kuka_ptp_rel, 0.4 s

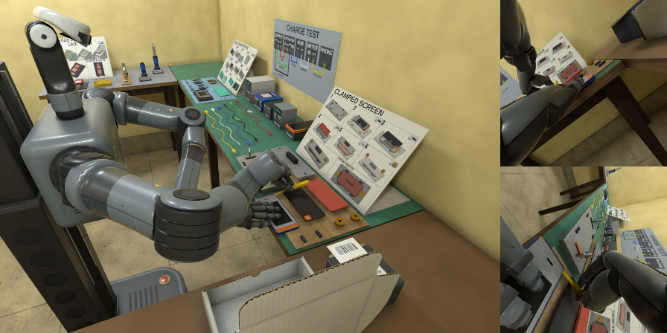R joints 80 78 -95 121 44 -20 -3, 611 -126 841, 64 -9 -76, 13 99 0, 3, tips 16 34 123, 24 55 125, 6 53 124, -14 43 57. L joints 82 3 -99 99 23 -99 122, 447 -206 765, 37 0 -93, -93 -1 -37, 28, tips 57 -103 74, 33 -142 98, 6 -152 102, -22 -144 98. Torso joints 503. Base. Camera 228 -766 1398, 30 78 -55, 93 -36 0

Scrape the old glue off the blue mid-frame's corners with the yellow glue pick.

R: PTP_REL {A1 0.11, A2 0.24, A3 -0.17, A4 0.00, A5 0.32, A6 0.24, A7 -0.35}
R: GRIP(0.0)
L: GRIP(12.6)
L: SET_index({index_x -0.2, index_y -0.5, index_z -1.2})
L: SET_middle({middle_x 0.0, middle_y -1.0, middle_z -0.9})
L: SET_ring({ring_x -0.9, ring_y -2.8, ring_z -4.0})
